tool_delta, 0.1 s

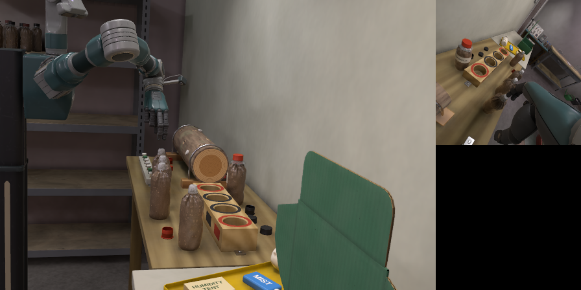R -172 289 1569, -1 100 1, 30 2 -95, 75, tips 15 2 124, 23 92 126, 7 92 125, -10 40 66, -21 39 60. Base. Camera 489, 1 20 98, 100 -7 0

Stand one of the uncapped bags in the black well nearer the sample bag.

R498529496499500500501t500500500i500500500m500500500r500500499l500500500 B500500500
